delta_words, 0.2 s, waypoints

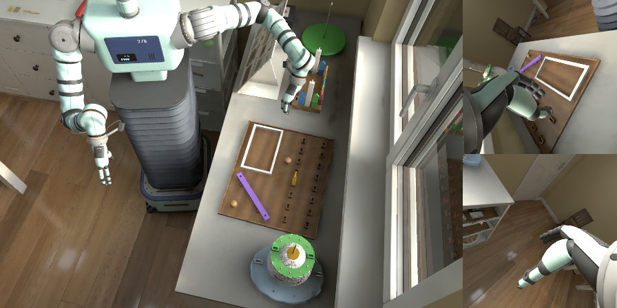R -457 1166 652, 0 100 0, 3 0 -100, 81, tips 13 -10 103, 18 89 104, 3 90 105. L 197 1235 972, 14 99 3, 55 -10 83, 26, tips 13 -20 104, 17 -59 105, 4 -59 105. Base. Camera 1405, -2 85 52, 100 3 0

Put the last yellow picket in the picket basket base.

R right 0t500500500 L left 3 up 2 near 21 tipnear 1 ccw 9 tipright 1 open 1t500500500i500499500m500500500 B500500500
